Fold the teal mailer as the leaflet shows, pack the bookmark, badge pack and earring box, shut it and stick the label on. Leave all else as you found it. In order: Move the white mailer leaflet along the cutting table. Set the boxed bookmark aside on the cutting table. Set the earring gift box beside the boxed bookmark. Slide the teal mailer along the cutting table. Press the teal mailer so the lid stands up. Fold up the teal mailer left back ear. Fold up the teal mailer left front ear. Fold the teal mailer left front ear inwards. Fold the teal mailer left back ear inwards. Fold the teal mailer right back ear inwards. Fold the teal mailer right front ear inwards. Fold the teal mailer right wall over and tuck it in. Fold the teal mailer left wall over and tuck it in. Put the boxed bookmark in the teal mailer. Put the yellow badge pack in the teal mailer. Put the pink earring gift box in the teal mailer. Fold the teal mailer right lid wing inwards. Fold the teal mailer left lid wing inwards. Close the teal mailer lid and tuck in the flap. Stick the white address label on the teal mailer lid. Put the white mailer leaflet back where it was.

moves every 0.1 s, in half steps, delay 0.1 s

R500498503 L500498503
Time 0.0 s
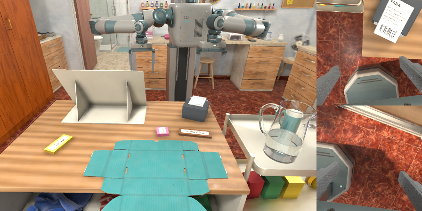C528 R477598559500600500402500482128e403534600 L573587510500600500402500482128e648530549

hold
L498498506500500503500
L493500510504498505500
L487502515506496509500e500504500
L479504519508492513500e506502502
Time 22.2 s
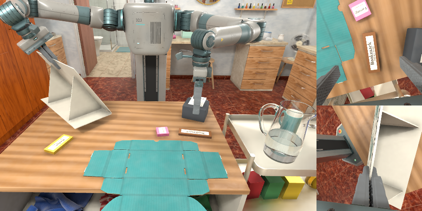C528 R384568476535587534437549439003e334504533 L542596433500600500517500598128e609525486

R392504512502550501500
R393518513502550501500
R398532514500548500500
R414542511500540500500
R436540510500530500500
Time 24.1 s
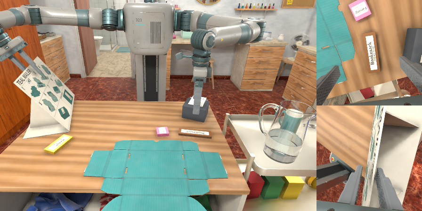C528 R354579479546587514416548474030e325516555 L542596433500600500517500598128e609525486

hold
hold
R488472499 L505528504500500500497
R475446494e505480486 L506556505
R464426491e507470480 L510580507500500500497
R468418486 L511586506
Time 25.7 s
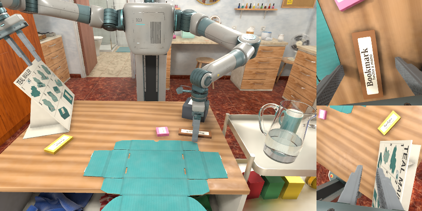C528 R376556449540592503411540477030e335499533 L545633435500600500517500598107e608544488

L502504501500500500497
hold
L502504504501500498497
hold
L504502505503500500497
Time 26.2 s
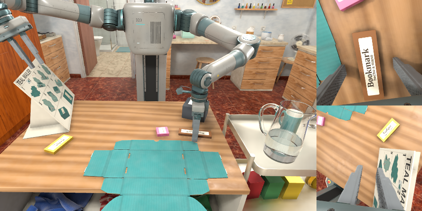C528 R378557446540592499411538477030e336499530 L545633434500600499517501599101e608545488

hold
L504502505503500500497
hold
L504502505503500500497
hold
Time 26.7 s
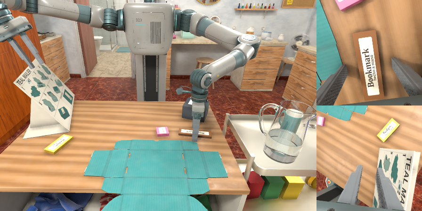C528 R378557446540592499411538477030e336499531 L545633434500600499517501599092e608545488

L504502505503500500497
hold
L504502505501500498497
hold
L502502504501500498497
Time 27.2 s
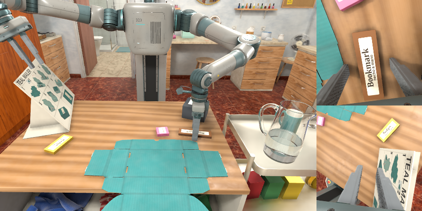C528 R378557446540592499411538477030e336499531 L545634435500600499517501599086e608545488

hold
L502498501500500500497
hold
L502498501500500500497
hold
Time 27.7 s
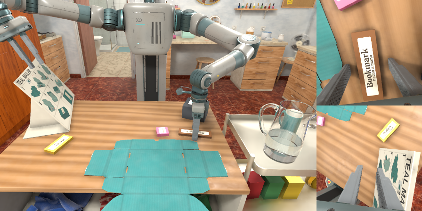C528 R379557446540592499411538477030e336499531 L545634435500600500517500599078e608545488

L502500501500500500497
hold
L502498501500500500497
hold
L502498501500500500497
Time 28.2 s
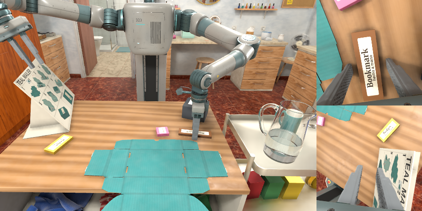C528 R378557446540592499411538477030e336499531 L545634435500600500517500599072e608545488

hold
L500498503500500500497
hold
L500498503500500500497
hold
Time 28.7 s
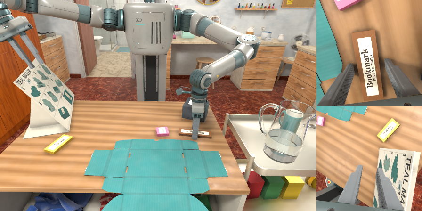C528 R378557446540592499411538477030e336499531 L545634435500600500517500599063e608545488

L502500501499500502497
hold
L502500501500500500497
hold
L502498501500500500497
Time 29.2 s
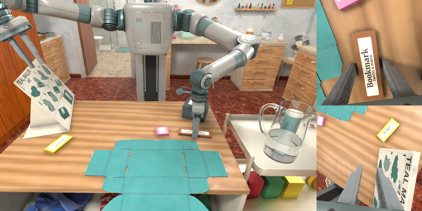C528 R379557446540592499411538477030e336499531 L545634435500600500517500599057e608545488

hold
L502498501500500500497
hold
L502498501500500500497
hold
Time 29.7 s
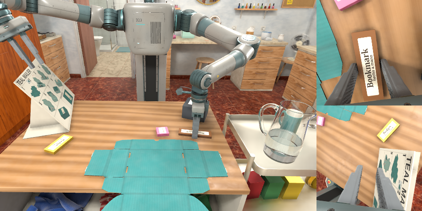C528 R379557446540592499411538477030e336499531 L545634435500600500517500599048e608545488

L502498501500500500497
hold
L500500503500500500497
hold
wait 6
R534514468494506505500 L485468517
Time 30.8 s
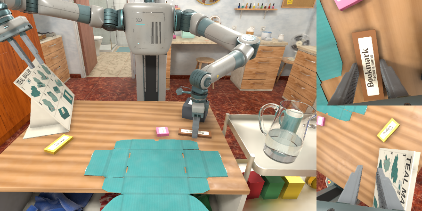C528 R378557446540592499411538477030e336499531 L545634435500600500517500599044e608545488

R567528433487510511500 L466440532
R592542406483512513500e546486427 L439434552499498502500
R598546398481514513497e554484420 L421452571
R598550398479514515496 L405474584500496500500
R595552398478516513500 L400484588500496500500
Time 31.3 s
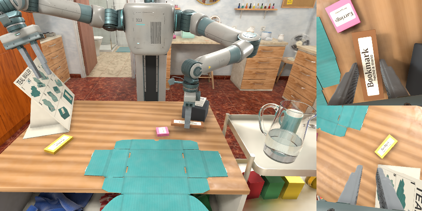C528 R393564430532594488407530480026e342497521 L534625444500600500516500599044e607542487

R595554398478514513497 L398492588502496501500e447508471
R595556398478514513500 L399496590502496501500
R595558398478514513497e586500410 L400498588502496501500
R594558400478516513500e595500411 L399498590500496500500
R592558402478516513497 L399500590502496501500
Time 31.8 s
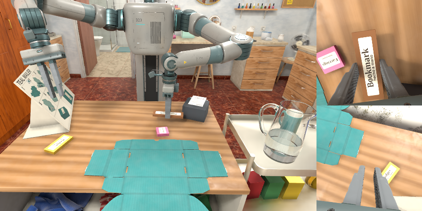C528 R412577409521594472403518487020e357496504 L513624462500600499513501599044e596543481

R591560403478514513500 L399500590502496501500
R591564403478514513497e611538413 L399504590502494501500
R590566402478514513500e613556417 L402510586
R587572405478514513497e620562422 L410530578
R584576410479514512500 L425548564500498500500
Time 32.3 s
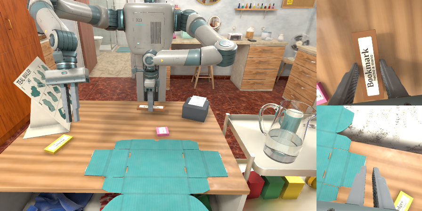C528 R429589390510590458400508494014e378500486 L493624478500600500510500600044e578549475

R580584415482512511497 L454552543
R577592420486510509500 L479542522
R573602425491506506497 L496526509
R564602433 L500512503502500501513
R543576455e592592483
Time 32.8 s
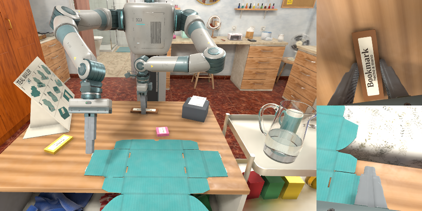C528 R446607372500586449400500501000e404516474 L483633486500600500509500600044e566557475

Re556548492 L499498502500500500500
hold
hold
hold
L502498501
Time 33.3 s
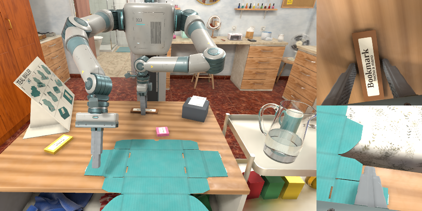C528 R452617366499585448400500502000e415526471 L483634486500600500509500600057e566557475

hold
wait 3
R498498503
hold
hold
hold
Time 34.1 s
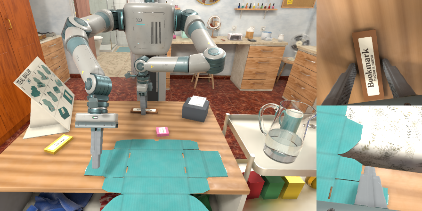C528 R451617366499585448400500502000e415527471 L483634486500600500509500600057e566557475

R500496503 L512468477500498500500
L527438450500496500504
L542428416499490502500
L554442396500486500510
L559460382500482500500
L561466376500482500509
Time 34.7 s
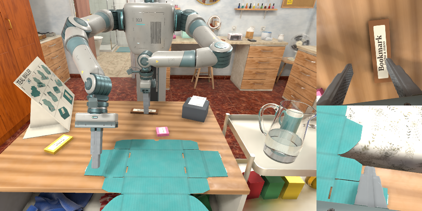C528 R451617366499585448400500502000e415527471 L489624475500600500504500600071e574549474

L563470375500482500500e542464504
L563470375498482499500
L563472375498484499500
L559474382497488500500
L543482418
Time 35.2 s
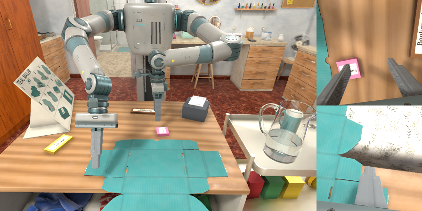C528 R451617366499585448400500502000e415527471 L502618448500600501491499600080e582542475

L524488458
L507494488498498499500
hold
hold
hold
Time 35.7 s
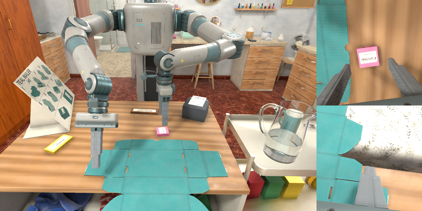C528 R451617366499585448400500502000e415526471 L508616437500600500488500599080e584540475

hold
hold
L499498502
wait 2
L497530500
L496560499
L496584499500502500500
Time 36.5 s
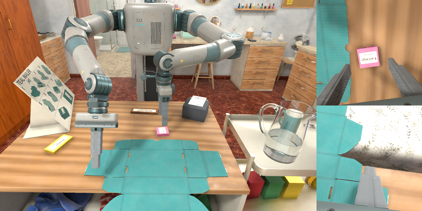C528 R451617366499585448400500502000e415526471 L508617437500600500488500599080e584541475

L497582500e484546505
L499566502e485536504
L500548503e490524503
L500526503
hold
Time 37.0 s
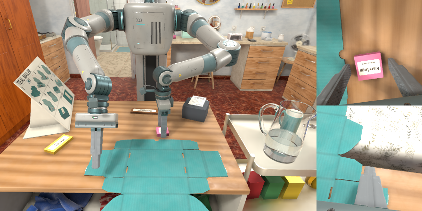C528 R451617366499585448400500502000e415526471 L507632437500600500489500599080e581549476

hold
hold
L499498502500500500497
hold
L499498502500500500497
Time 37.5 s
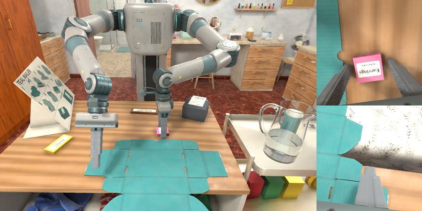C528 R451617366499585448400500502000e415526471 L507634437500600500489500599077e581550476

hold
L499498502500500500497
hold
L500498503500500500497
hold
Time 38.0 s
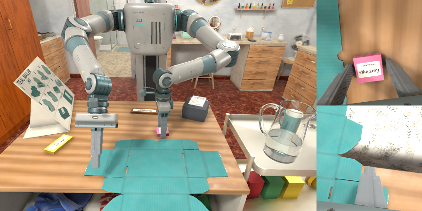C528 R451617366499585448400500502000e415527471 L507634437500600500488500599071e581550476

L502500501500500500497
hold
L500500500500500500497
hold
L500498503500500500497
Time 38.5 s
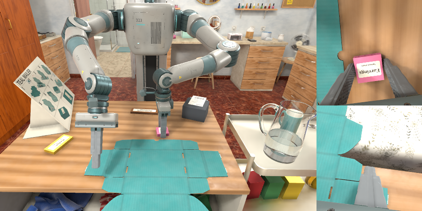C528 R451617366499585448400500502000e415526471 L507634437500600500489500599061e581550476

hold
L500498503500500500497
hold
L499498502500500500497
hold
hold
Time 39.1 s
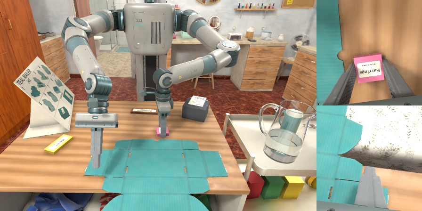C528 R451617366499585448400500502000e415526471 L507634437500600500488500599054e581550476

hold
hold
hold
L500500503
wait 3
L503468517
L507438535
L513430564500502500500
L517450592500504500500
L521474610500506500500
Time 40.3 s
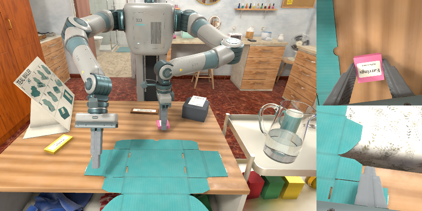C528 R451617366499585448400500502000e415526471 L508626443500600500489500599054e585546477

L521488617e547500520
L521494620501504498500e543502519
L521498620503504500500e540506520
L523504621503504500500e535514521
L521512617503506500500
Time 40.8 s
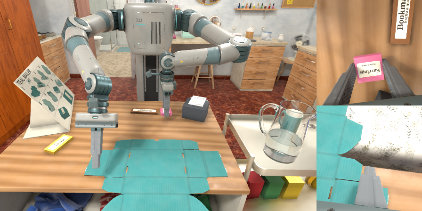C528 R451617366499585448400500502000e415526471 L513624468500600499492501600054e595546481

L518532597
L513552574
L508554543
L503542522
L500524507
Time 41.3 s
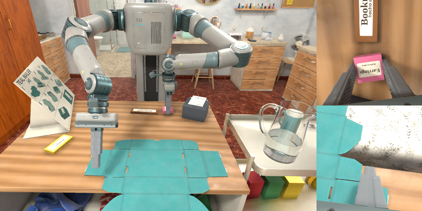C528 R451617366499585448400500502000e415527471 L516632484500600500495500600054e599553485

L500510503500500500513
hold
L500500500
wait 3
L499470502
L500448493
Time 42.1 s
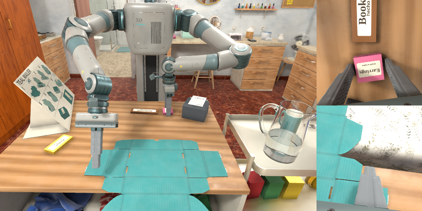C528 R451617366499585448400500502000e415527471 L516634485500600500495500600067e600555486

L511446451
L524466403497500500500
L536480363492502501500e519462501
L540486348484502501500e519464501
L542486342477502501500
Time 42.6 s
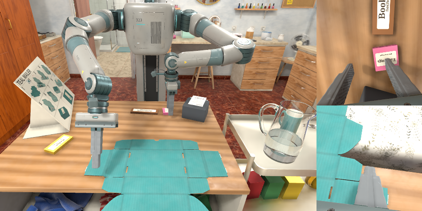C528 R451617366499585448400500502000e415527471 L519626472500600499495501600067e602548485

L542488342473504500493
L541488339471504499500
L540490341470504497485
L541490339468504499500
L540492341468504499487e489494492
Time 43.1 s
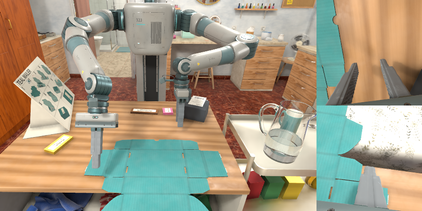C528 R451617366499585448400500502000e415526471 L528624438500598482497518598047e604543485

L540492341470504500500
L540492341470502500486
L540490341470502500500
L540490341468504499489
L540492341470504497500e452510477
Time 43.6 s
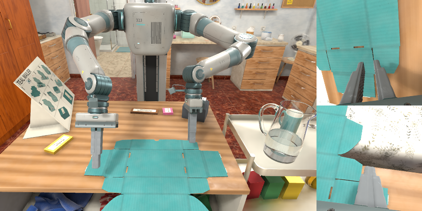C528 R451617366499585448400500502000e415526471 L537623404499593463499537593020e601543483

L539492342471504499491
L538492351478502499500
L534492363
L523494398
L513496442
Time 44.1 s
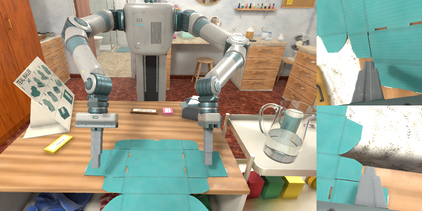C528 R451617366499585448400500502000e415526471 L546622371499586449502551586000e590545478

L503498480496500499500
L500498497
hold
hold
hold
